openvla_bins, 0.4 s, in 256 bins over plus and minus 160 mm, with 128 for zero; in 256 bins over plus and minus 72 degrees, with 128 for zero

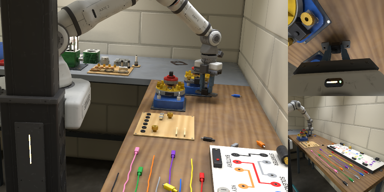R 269 -31 1632, -4 96 28, 79 20 -58, 29. Base. Camera 473, 4 -96 -28

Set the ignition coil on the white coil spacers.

100 76 89 129 113 123 42 128 128 128
